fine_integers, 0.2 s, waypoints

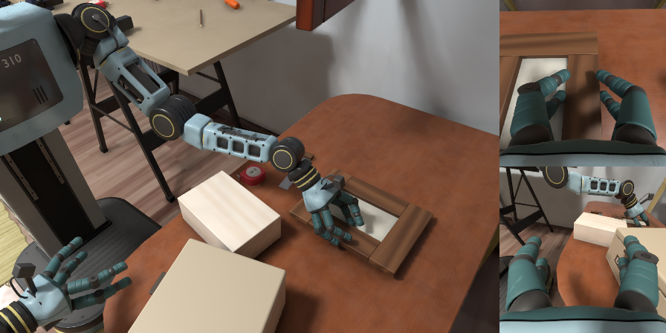R 421 -73 145, -10 97 -20, 99 12 11, 112, tips 19 -66 131, 19 66 131, -19 66 131, -19 -66 131. L 730 344 47, 77 -1 -64, -4 -100 -3, 35, tips 19 26 131, 19 -25 131, -19 -34 133, -19 34 132. Camera 896 -156 697, -50 55 -67, 78 63 -6
42124,-7336,14466,-12059,-14929,-11090,11170,1857,-6583,13116,1857,6568,13122,-1857,6568,13122,-1857,-6567,13122,72979,34391,4727,-28350,730,-13288,3452,1857,2570,13091,1857,-2501,13104,-1857,-3429,13260,-1857,3360,13224

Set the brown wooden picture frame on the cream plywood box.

42131,-7368,14445,-12054,-14936,-11101,11170,1857,-6583,13117,1857,6567,13123,-1857,6567,13123,-1857,-6567,13123,72960,34395,5017,-28295,772,-13282,3552,1857,2656,13129,1857,-2614,13115,-1857,171,11960,-1857,-240,12024
